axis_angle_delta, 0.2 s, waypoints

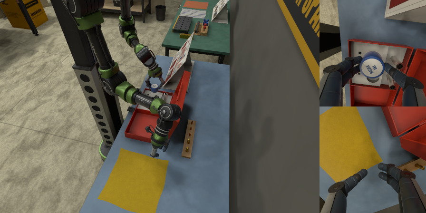R 427 -468 143, 0 0 -100, 42 91 0, 24, tips 0 -21 145, 12 20 147, -12 20 147. L 288 11 119, -4 -3 -100, 100 -2 -4, 46, tips 0 31 145, 12 -31 147, -12 -32 146. Base. Camera 522 -903 947, -15 66 -74, 98 21 0

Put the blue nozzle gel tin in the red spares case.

right position: 0.0 0.0 0.0; gripper: 2.4; thumb: 0.0 -0.1 0.0; index: 0.0 0.1 0.0; middle: 0.0 0.1 0.0
left position: 0.3 -6.8 -0.9; rotation: 0.02 -0.08 -1.00 11.3; gripper: 3.1; thumb: 0.0 -1.6 -0.4; index: 0.0 1.4 -0.3; middle: 0.0 1.4 -0.3
base: 0.0 0.0 0.0
